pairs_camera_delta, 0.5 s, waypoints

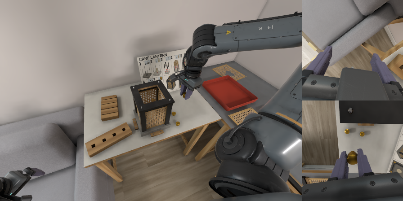R 172 -29 606, 0 66 75, -52 -64 56, 24. L -469 327 452, -19 51 84, 45 -71 53, 94. Base. Head -63 48. Camera 683, 0 -66 -75

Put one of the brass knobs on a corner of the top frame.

R: position x=-51 y=-22 z=-57 rotation rx=-0.1 ry=-7.6 rz=-8.4 grip=-24 | L: position x=+0 y=+0 z=+0 rotation rx=+0.0 ry=+0.2 rz=+0.0 | base forward=+0 left=+0 turn_left=+0.0
